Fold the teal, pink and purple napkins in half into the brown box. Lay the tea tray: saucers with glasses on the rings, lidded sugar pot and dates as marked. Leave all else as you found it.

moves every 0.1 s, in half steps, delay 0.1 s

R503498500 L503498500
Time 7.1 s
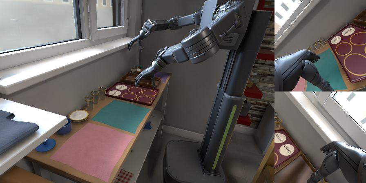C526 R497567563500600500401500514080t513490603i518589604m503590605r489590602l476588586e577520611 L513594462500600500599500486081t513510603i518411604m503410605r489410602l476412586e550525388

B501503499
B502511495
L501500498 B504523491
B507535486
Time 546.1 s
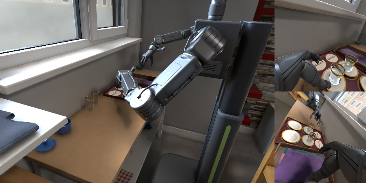C526 R521594560500600500418500443070t513498605i520580606m506581605r492534555l482533550e610530576 L481605485536578552580503440064t513499605i520423605m506422605r492466555l482468550e507574376

L476472479470528525500
L475472480470528525500
L475472480470528525500i500499500
L475472480469528527500
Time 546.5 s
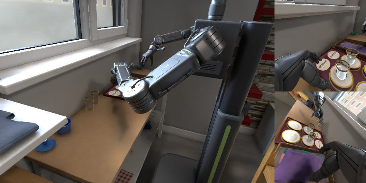C526 R521594560500600500418500443070t513498605i520580606m506581605r492534555l482533550e610530576 L477602482532588536571503430064t513499605i520423605m506422605r492466555l482468550e501567377

L475472480471528528500
L475476480472528529500
L474482482474526530500
L471490485477524533500
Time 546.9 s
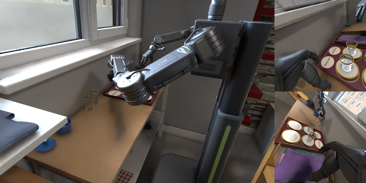C526 R521594560500600500418500443070t513498605i520580606m506581605r492534555l482533550e610530576 L472599479522596518559502420065t513499605i520422605m506422605r492466555l482468550e496561379

L470498487480522535500
L467504487481520538500
L467506487482520539500
L466508489484520541500e489484507
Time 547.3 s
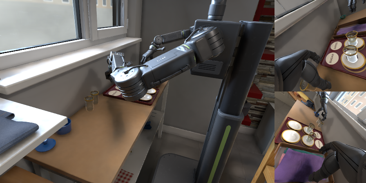C526 R521594560500600500418500443070t513498605i520580606m506581605r492534555l482533550e610530576 L466599476502600505548504412065t513499605i520422605m506422605r492466555l482468550e495558380

L466508489484520541500
L466510489484520541500
L466510489484520541500
L466510489484520541500
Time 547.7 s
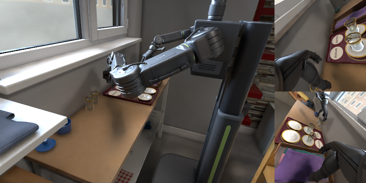C526 R521594560500600500418500443070t513498605i520580606m506581605r492534555l482533550e610530576 L461601475483599498539505408065t513499605i520422605m506422605r492466555l482468550e493556381

L467510487484520541500
L467510487484520541500
L467512487484520541500
L467512487484520541500
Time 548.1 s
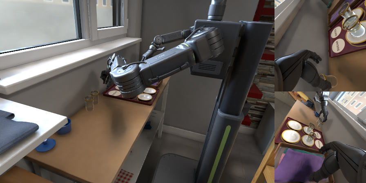C526 R521594560500600500418500443070t513498605i520580606m506581605r492534555l482533550e610530576 L455602473462592493528504404065t513499605i520422605m506422605r492466555l482468550e493556381

L469512488483518538500
L473508489487516530500
L481506492490512523500
L489502494
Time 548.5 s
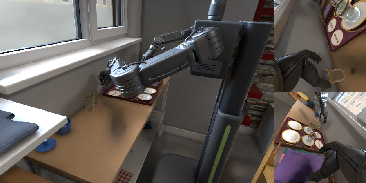C526 R521594560500600500418500443070t513498605i520580606m506581605r492534555l482533550e610530576 L450604472446584490519500402065t513499605i520422605m506422605r492466555l482468550e493556381

hold
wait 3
L500500497
L497504498
L495506496
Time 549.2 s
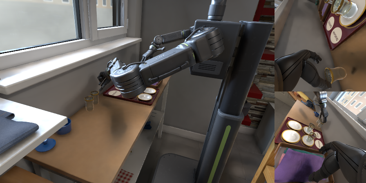C526 R521594560500600500418500443070t513498605i520580606m506581605r492534555l482533550e610530576 L449604471444582490517500401065t513499605i520422605m506422605r492466555l482468550e494557381

L494510498
L492512497
L492512497
L494512495
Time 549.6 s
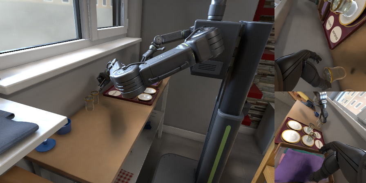C526 R521594560500600500418500443070t513498605i520580606m506581605r492534555l482533550e610530576 L447606471444582490517500401065t513499605i520422605m506422605r492466555l482468550e494557381

L494512495
L492512497
L492512497
L492512497
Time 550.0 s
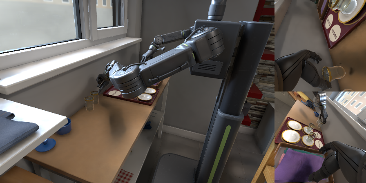C526 R521594560500600500418500443070t513498605i520580606m506581605r492534555l482533550e610530576 L446608471444582490517500401065t513499605i520422605m506422605r492466555l482468550e494558382

L492512497
L492512497
L492512497
L492512497
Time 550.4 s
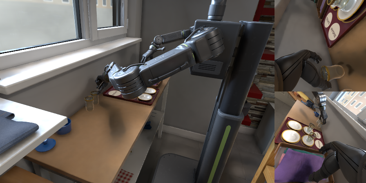C526 R521594560500600500418500443070t513498605i520580606m506581605r492534555l482533550e610530576 L445610471444582490517500401065t513499605i520422605m506422605r492466555l482468550e494558382

L491512495
L492512497
L492512497
L492512497
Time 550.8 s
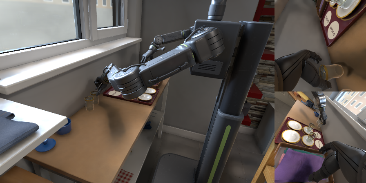C526 R521594560500600500418500443070t513498605i520580606m506581605r492534555l482533550e610530576 L443612471444582490517500401065t513499605i520422605m506422605r492466555l482468550e494559383

L491512495
L491512495
L491512495
L492512497502500501500
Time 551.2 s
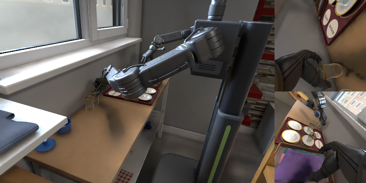C526 R521594560500600500418500443070t513498605i520580606m506581605r492534555l482533550e610530576 L442614470444582490517500401065t513499605i520422605m506422605r492466555l482468550e494560383

L492512497
L494512495
L495508496
hold
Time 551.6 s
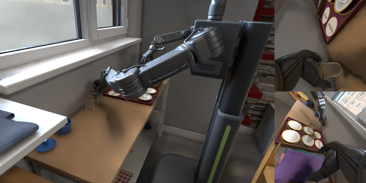C526 R521594560500600500418500443070t513498605i520580606m506581605r492534555l482533550e610530576 L440616470443582490517500401065t513499605i520422605m506422605r492466555l482468550e495561384

hold
L501500498
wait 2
Lt500495500i500505500m500505500
hold
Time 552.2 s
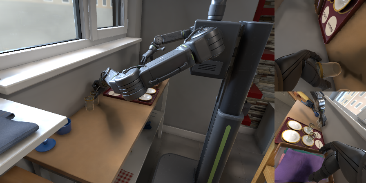C526 R521594560500600500418500443070t513498605i520580606m506581605r492534555l482533550e610530576 L440616470443582490517500401063t513498605i520423605m506423605r492466555l482468550e495561384

Li500505500m500505500
Lt500496500i500505500m500505500
Lt500496500i500505500m500505500
Lt500496500i500505500m500505500
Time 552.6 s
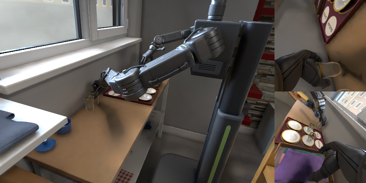C526 R521594560500600500418500443070t513498605i520580606m506581605r492534555l482533550e610530576 L440616470443582490517500401050t513493605i520430605m506430605r492466555l482468550e495561384

Lt500496500i500505500m500505500
Lt500496500i500505500m500505500
Lt500496500i500505500m500505500
Lt499500500i500505500m500501500
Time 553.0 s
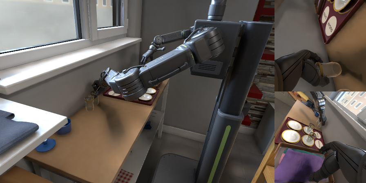C526 R521594560500600500418500443070t513498605i520580606m506581605r492534555l482533550e610530576 L440616470443582490517500401041t513489605i520436605m506435606r492466555l482468550e495561384

Lt500501500i500505500
Lt500498500i500501500m500502500
Lt501492499i500502499m500504499r500500499l500499499
Lt501488499i500503499m500505499r500500497l500500498
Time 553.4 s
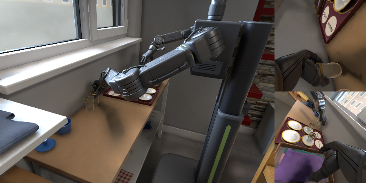C526 R521594560500600500418500443070t513498605i520580606m506581605r492534555l482533550e610530576 L440616470443582490517500401040t513490605i520438605m506436606r492466555l482467550e495561384

Ll501500498
Li499505499m500506498l501500498
Lt500490499r500500498l501500498
Lr500500498l500500498
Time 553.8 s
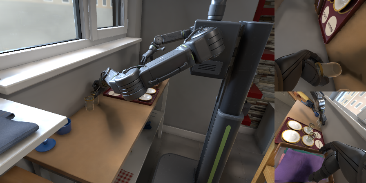C526 R521594560500600500418500443070t513498605i520580606m506581605r492534555l482533550e610530576 L440617470443582490517500401039t513489605i520438605m506437605r492466552l483467547e495561384

Lt500489499r500500498l500500498
Lr500500498l500500498
Lr500500498
Lt500488499m499506499r500499498l500499498
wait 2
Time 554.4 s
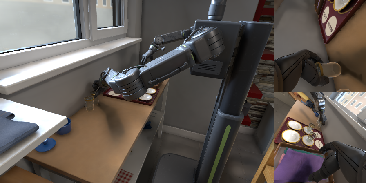C526 R521594560500600500418500443070t513498605i520580606m506581605r492534555l482533550e610530576 L440617470443582490517500401039t513488605i520438605m505437605r492466548l482466544e495561384

L502494497
L504488498r500499499l500499500
L506480499
L513474500
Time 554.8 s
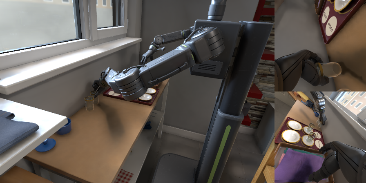C526 R521594560500600500418500443070t513498605i520580606m506581605r492534555l482533550e610530576 L440615470443582490517500401039t513488605i520438605m505437605r492465548l482466543e495560384

L522468502
L534464501
L550460504e498486486
L568460504
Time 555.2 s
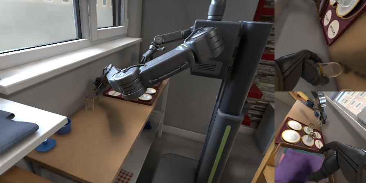C526 R521594560500600500418500443070t513498605i520580606m506581605r492534555l482533550e610530576 L445610470443582490517500401039t513488605i520438605m505437605r492465547l482465543e494559382

L582462505
L595466505498502499500
L605472505
L613480507500504500500
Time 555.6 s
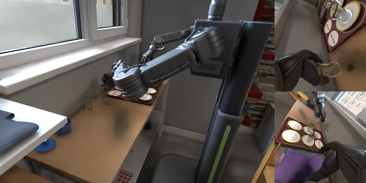C526 R521594560500600500418500443070t513498605i520580606m506581605r492534555l482533550e610530576 L458605472443582491516500401039t513488605i520438605m505437605r492465547l482465543e495559379

L622488506500506500500
L626492507500508500500
L629494504500508500500
L629494507500508500500e512528514
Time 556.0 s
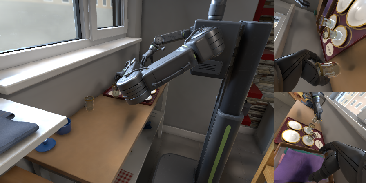C526 R521594560500600500418500443070t513498605i520580606m506581605r492534555l482533550e610530576 L477604473443582492513500401039t513488605i520438605m505437605r492465547l482465543e498563379

L628494508500506500500
L623496515500508500500
L616498524500508500500
L605498538501508498500
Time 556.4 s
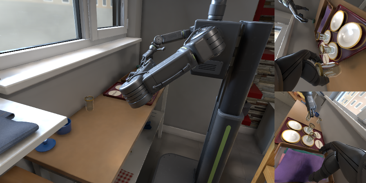C526 R521594560500600500418500443070t513498605i520580606m506581605r492534555l482533550e610530576 L495603475442581495509500400039t513488605i520438605m505437605r492465547l482465543e500568383

L593498557501510498500e483502591
L583498569501510498500e436424630
L573500575500510500500e419366665
L565502576497508500500e433352674
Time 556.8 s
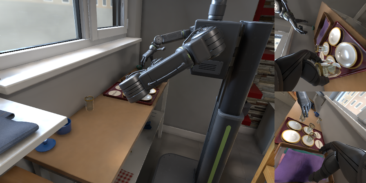C526 R521594561500600500418500443070t513498605i520580606m506581605r492534555l482533550e610530576 L511603487442582499503501400039t513488605i520438605m505437605r492465547l482465543e494563400

L559504574497508500500e467380659
L552502573t499488498m501506498r499499499l500499499e497420637
L546502574e514460609
L539502574e524484592
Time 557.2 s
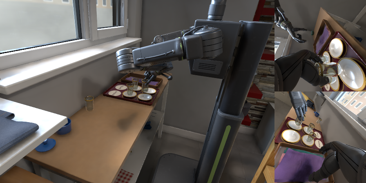C526 R521594561500600500418500443070t513498605i520580606m506581605r492534555l482533550e610530576 L519604499442582499501499400039t512488605i520438605m506436605r491464547l482464542e491548423

L535504573501502498500
L530506569
L527510559e533532546
L522514547e531544529
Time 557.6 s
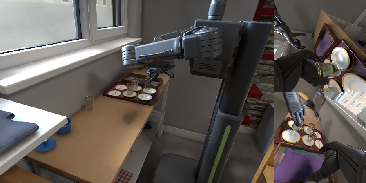C526 R521594561500600500418500443070t513498605i520580606m506581605r492534555l482533550e610530576 L522605509443582500500499400039t512488604i520438605m506436605r491464547l481464542e495549434

L516518535e528548516
L512518524e524544508
L506514515t501489499m499507499e519536502
L504510508e514530498
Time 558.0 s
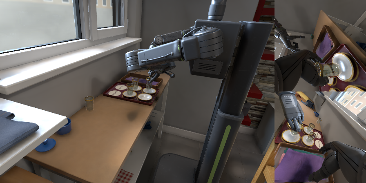C526 R521594561500600500418500443070t513498605i520580606m506581605r492534555l482533550e610530576 L525608514443582500500500400039t512488604i520438605m506436605r491464547l481464542e499556436

L503506502
hold
hold
hold
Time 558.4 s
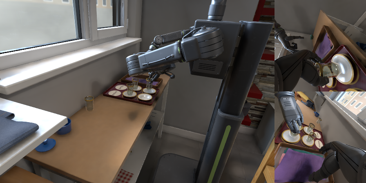C526 R521594561500600500418500443070t513498605i520580606m506581605r492534555l482533550e610530576 L525609514443582500500500400039t512489605i520438605m505437606r491464547l481464542e500559435

hold
L501502498
L502506497e506514495
L502510497e509522492
L502512497e510526490
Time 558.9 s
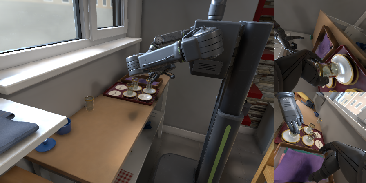C526 R521594561500600500418500443070t513498605i520580606m506581605r492534555l482533550e610530576 L525610514443582500500500400039t512489605i520438605m505437606r491464547l481464542e500560435

L502514497e510526490
L502514497e512526491
L502514497e512526491
L501512498e512526491
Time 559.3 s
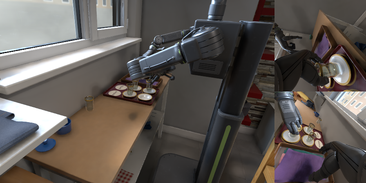C526 R521594561500600500418500443070t513498605i520580606m506581605r492534555l482533550e610530576 L525612514443582500500500400039t512489605i520438605m505437606r491464547l481464542e502564433

L502510497t502488498e513526490
L500508497e509520492
L501506496502500501500e508514493
L500506497
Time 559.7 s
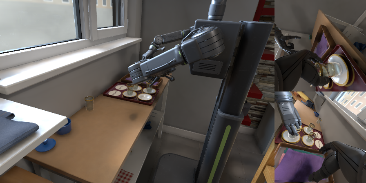C526 R521594561500600500418500443070t513498605i520580606m506581605r492534555l482533550e610530576 L525614514443582500500500400038t514488604i520438605m505437606r491464547l481464542e504567432

L501506498t499489499
L501508498
L501510498
L500498497
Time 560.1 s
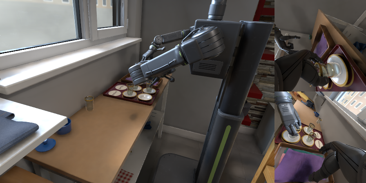C526 R521594560500600500418500443070t513498605i520580606m506581605r492534555l482533550e610529576 L525614514442582500500500400038t512488604i520439605m505437606r491464547l481464542e504568431

L500496497
hold
hold
hold
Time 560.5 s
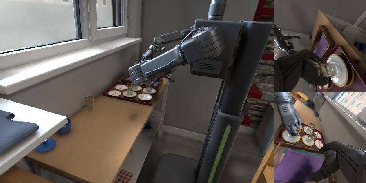C526 R521594561500600500418500443070t513498605i520580606m506581605r492534555l482533550e610530576 L525614514442582500500500400038t512488604i520439605m505437606r491464547l481464542e504568431

hold
L501498496t501493499i500503500m500504499
Lt500499500i500501500m500501500
L501498496t500501500i500499500m500499500
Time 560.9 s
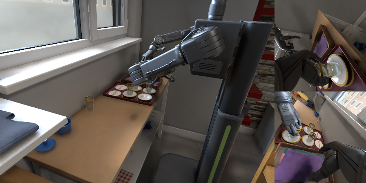C526 R521594561500600500418500443070t513498605i520580606m506581605r492534555l482533550e610529576 L525614514442582500500500400039t513489604i520438605m505437606r491464547l481464542e504568431

L502498494t499501500i500498500m500498500
Lt500502500i500498500m500498500
Lt500502500i500497500m500497500
Lt500506500i500491500m500492500r500501502l500501502
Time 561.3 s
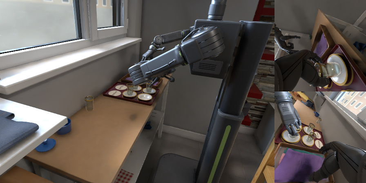C526 R521594561500600500418500443070t513498605i520580606m506581605r492534555l482533550e610529576 L525614514442582500500500400044t512491604i520436605m505434606r491464547l481464542e504568431

Lt500511500i500486500m500487499r500501503l500501503
Lt500508500i500488500r501503504l501502505
Lr500501505l501503503
Lm500498500l501501504
